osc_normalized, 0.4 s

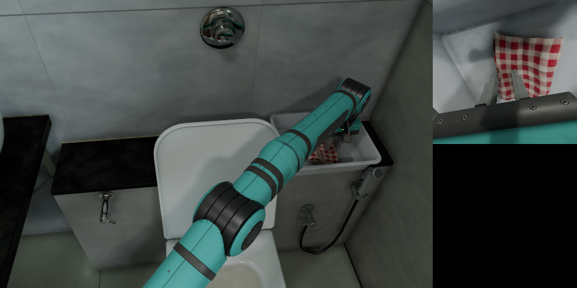R 447 -1057 602, 4 -5 -100, 38 93 -3, 26. Camera -58 -315 1464, 59 -34 -73, -48 -87 2

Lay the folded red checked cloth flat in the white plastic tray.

[-0.030, 0.044, 0.382, 0.000, 0.000, 0.000, 0.52]
